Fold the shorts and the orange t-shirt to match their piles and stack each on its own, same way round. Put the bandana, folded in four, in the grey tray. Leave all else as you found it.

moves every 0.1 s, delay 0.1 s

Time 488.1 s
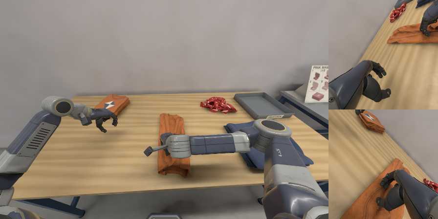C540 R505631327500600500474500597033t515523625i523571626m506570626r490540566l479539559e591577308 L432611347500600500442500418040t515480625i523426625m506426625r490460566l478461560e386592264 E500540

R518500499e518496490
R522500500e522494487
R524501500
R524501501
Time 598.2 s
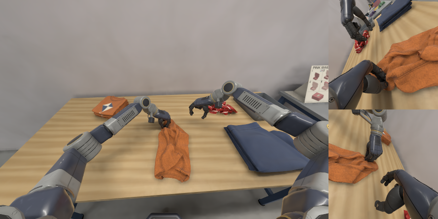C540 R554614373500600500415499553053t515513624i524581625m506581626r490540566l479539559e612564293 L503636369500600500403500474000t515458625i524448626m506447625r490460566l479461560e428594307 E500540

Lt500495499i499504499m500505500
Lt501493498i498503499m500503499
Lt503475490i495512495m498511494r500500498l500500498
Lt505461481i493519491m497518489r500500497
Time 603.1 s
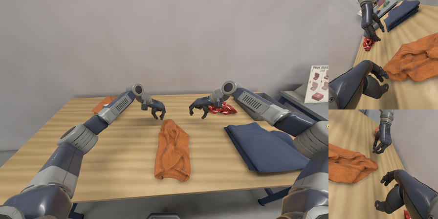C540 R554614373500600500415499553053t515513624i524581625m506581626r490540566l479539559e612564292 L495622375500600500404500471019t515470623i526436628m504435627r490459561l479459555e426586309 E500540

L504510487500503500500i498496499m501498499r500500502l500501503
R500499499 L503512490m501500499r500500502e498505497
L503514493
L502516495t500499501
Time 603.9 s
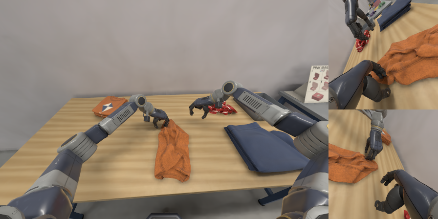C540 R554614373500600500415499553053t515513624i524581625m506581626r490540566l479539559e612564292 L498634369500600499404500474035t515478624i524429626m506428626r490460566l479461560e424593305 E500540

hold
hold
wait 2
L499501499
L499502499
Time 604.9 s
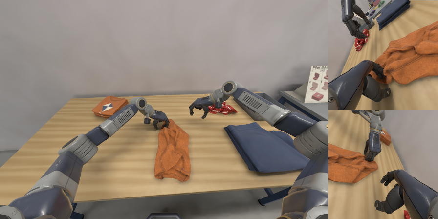C540 R554614373500600500415499553053t515513624i524581625m506581626r490540566l479539559e612564293 L498637369500600500404500474033t515478624i523430625m507429625r490460566l479461560e425595305 E500540

Li501499501
L499501499
L499502499
hold
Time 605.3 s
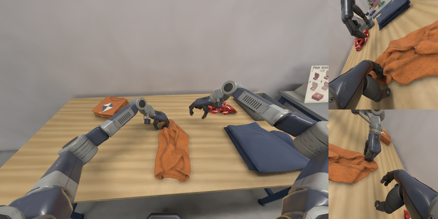C540 R554614373500600500415499553053t515513624i524581625m506581626r490540566l479539559e612564293 L498637369500600500404500474033t515477624i524430625m507429625r490460566l479461560e424595305 E500540

hold
Lt500497500i500504500m500503500
Lt500496500i500506500m500504500
Lm500504500
Lt499496500i500506499m500504500
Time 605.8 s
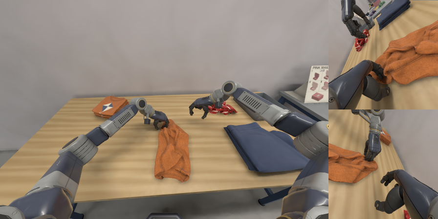C540 R554614373500600500415499553053t515513624i524581625m506581626r490540566l479539559e612564293 L499637369501600500404501474027t516474624i524433626m507432625r490460566l479461560e424595305 E500540

Li500506499m500504500
Lt500497500i500505500m500504500
Lt500496500i500504500m500504500
Li500504500m500504500
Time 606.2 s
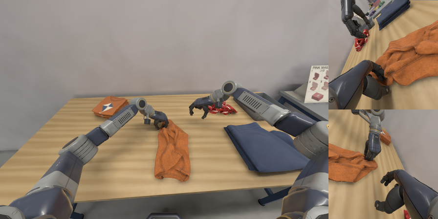C540 R554614373500600500415499553053t515513624i524581625m506581626r490540566l479539559e612564293 L499637369501600500404501474018t515471624i524438625m507437625r490460566l479461560e424595305 E500540

Lt500496500i500505500m500504500
Lt500496500i499505500m500504500
Lt500496500i499505500m500504500
L499503499t500496500i500506500m500505500
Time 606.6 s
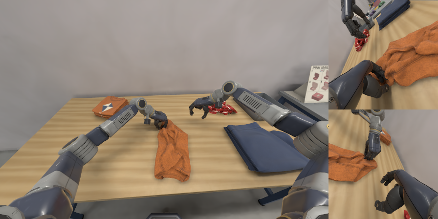C540 R554614373500600500415499553053t515513624i524581625m506581626r490540566l479539559e612564293 L499637369501600500404501474009t515466624i524443626m507442625r490460566l479461560e424595305 E500540

Lt500496500i500506499m500505500
L498503499t500496500i500507499m500505500
Lt500495500i500506499m500505500
Lt500495500m500505500
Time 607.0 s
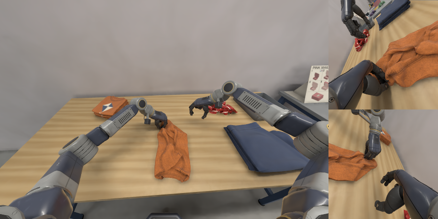C540 R554614373500600500415499553053t515513624i524581625m506581626r490540566l479539559e612564293 L499638369501600500404501474000t515462624i524449626m507448625r490460566l479461560e425595305 E500540

Lt500495500i499503499m500504500
Lt500494500
Lt500493499
Lt501490497i498504499m499505498r500500499
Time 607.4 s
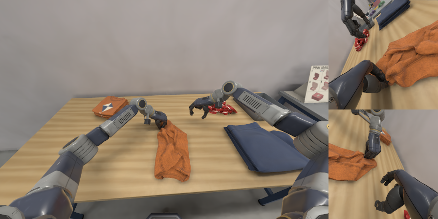C540 R554614373500600500415499553053t515513624i524581625m506581626r490540566l479539559e612564293 L499638369500600500404500474000t515459626i524451625m507451626r490460566l479461560e425595305 E500540

L498503499t503476489i496512495m498512493r500500497l500499498
Lt505464479i494518491m497519488l501500497
Lt505461475i492519489m497520486r500500497l501499497
L499502499i492518490r500500497l501499497
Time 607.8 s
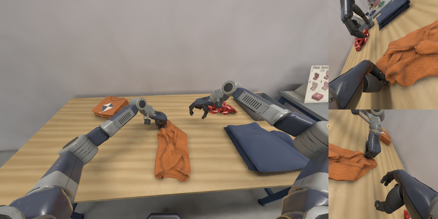C540 R554614373500600500415499553053t515513624i524581625m506581626r490540566l479539559e612564293 L498638369500600500404500474000t515453623i524453625m506454625r490460564l479461557e425595305 E500540

Lt506465477r500500497
Lt505466478r500500497l500500498
Lr500500497l500500498
L499503499l500500498
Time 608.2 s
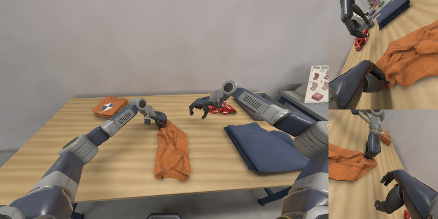C540 R554614373500600500415499553053t515513624i524581625m506581626r490540566l479539559e612564293 L499638369500600500404500474000t515452623i524454624m506454625r491460560l479460554e425595305 E500540

Lr499499498l500499498
Lr499499498
Ll500499499
Lr500499499l500499499
hold
Lr500499499
Lr500499499
hold
Lr500499499
L499502498
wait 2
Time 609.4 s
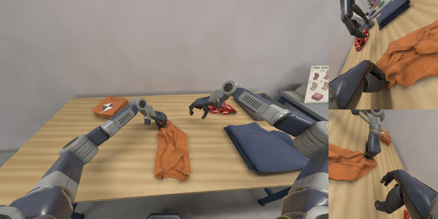C540 R554614374500600500415499553053t515513624i524581625m506581626r490540566l479539559e612564293 L499638369500600500404500474000t515452623i524454624m506454625r490457556l478458551e425595305 E500540

L499498499
L498493499
L498487500
L498482500500500500500
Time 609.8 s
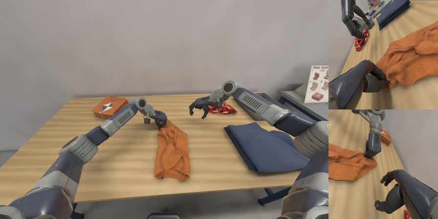C540 R554614373500600500415499553053t515513624i524581625m506581626r490540566l479539559e612564292 L498636369500600500404500474000t515452623i524454624m506454625r490457556l478458551e425595305 E500540

L498481501
L497482502499499500500
L495483504500498500500
L493485506500498500500
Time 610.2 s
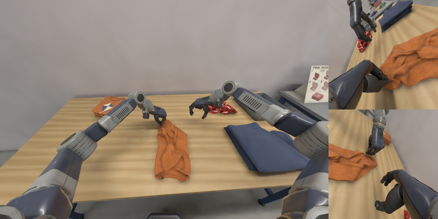C540 R554614373500600500415499553053t515513624i524581625m506581626r490540566l479539559e612564292 L497628370500600499404500473000t515452623i524454624m506454625r490457556l478458551e424591306 E500540

L491486508500498500500t500505501i499496501m500496500r500501503l501501502
L491486509500498500500r500502506l501502505
L492489509500498500500t500498500i499500500m500499500r500502506l501502505
L494493506t502478489i497512494m499509494r500499499l500499499
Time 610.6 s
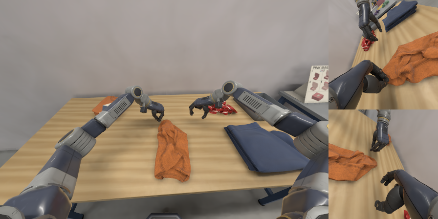C540 R554614373500600500415499553053t515513624i524581625m506581626r490540566l479539559e612564292 L494622374500600500405500470000t515454623i524449626m506451625r490459560l479460554e424588308 E500540

L496496503t502485493i498509496m499507496r500500497l500500498
Lt501496497i498503499m500502499r500500497l500500498
Lt500505501i499498501m502498502r500499497l500499498
Lt499505502i499499501m501498502l500499498
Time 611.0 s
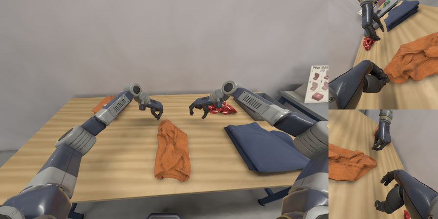C540 R554614373500600500415499553053t515513624i524581625m506581626r490540566l479539559e612564292 L492621375500600499405500469000t515449621i525451625m504453624r490459558l479460553e424586308 E500540

R498499498t500501500i500499500m500499499 L499499498500499500500t499505501i500499500m500498501r499499499l500499499
R494499493500502500500t500506500i499497500m500497499 L496497496500496500500t498512502i501493502m500490502r500501502l500500501
R488500488500506499500t500501500i499500500m500499500 L492495493500493500500t498527503i503481503m500481503r500502507l500501503e487499495
R481501482500510499500i500499500 L487491487500490500500t498534503i503470503m499472503r500501505l501502507
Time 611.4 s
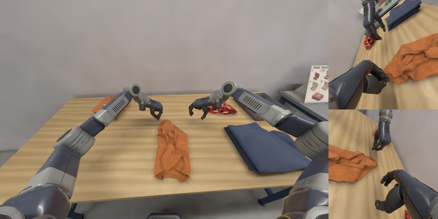C540 R552614372500600500416500555048t515516624i524579625m506579625r490540566l479539559e612564292 L492621374500600499406500465000t516454621i526446627m505449624r490459558l478459552e423587308 E500540

R475502478500512500500 L484489483500487500500t499527500i500479500m500478500l500501504
R473503477500513500500e503481495 L485491481500486500500t500514499i499485498m501486499r500500502
R474505478500514500500e498477500 L486494481500486500500i497494498r500500502l500500502
R475507480500513500500e495479503 L487496480500485500500t501501501i498499499r500500502
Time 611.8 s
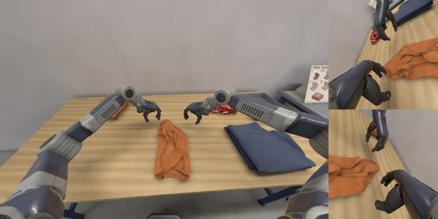C540 R542615363501600500428500569050t515515624i524579625m506580625r490540566l479539559e615557289 L486616368500600500415500448051t514486623i527419627m505421626r490459563l478460557e414587303 E500540

R475509481500512501500e491482507 L488498478500485500500i498502499r500500502
R476512482500512500500 L490499476500485500500r500500502
R477513484500512500500 L491500475500486500500l501501501
R481512487500510501500 L493500479500489500500t500499500i499501499m501501499
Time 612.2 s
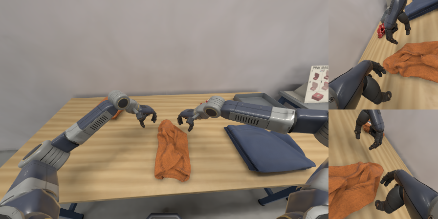C540 R532620355501600500442500581050t515515624i524579625m506580625r490540566l479539559e611549292 L481616358500600500429500430052t515487624i525420626m506420626r490459565l478460559e405590295 E500540

R487510491500507501500 L495499484500492501500
R494506495500504500500 L498500491499496501500
hold
hold
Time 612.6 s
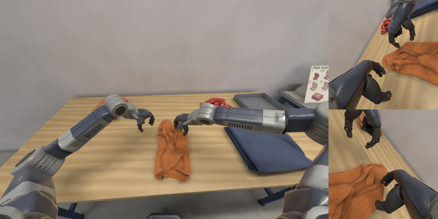C540 R527623352500600500449500586050t515515624i524579625m506580625r490540566l479539559e608549295 L479616353500600500436500423050t515486624i524421625m506421625r490459566l479461560e402592291 E500540

L500499499500500500500
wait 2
R500503499
R500507499
R500512499
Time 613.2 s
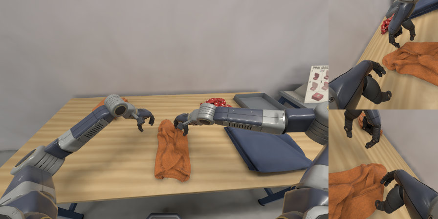C540 R527624352500600500449500586050t515515624i524579625m506580625r490540566l479539559e608549296 L479616353500600500436500423050t515486624i524421625m507421625r490459566l479461560e402592291 E500540

R500515499e496508505
R500516499
R500515499
R500513498
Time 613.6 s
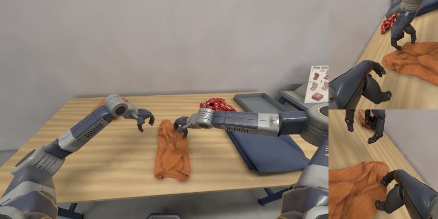C540 R527630352500600500449500586050t515515624i524579625m506580625r490540566l479539559e607552297 L479616353500600500436500423050t515486624i524421625m507421625r490459566l479461560e402592291 E500540

R500509499
R500504499
R500501499
Ri500501500
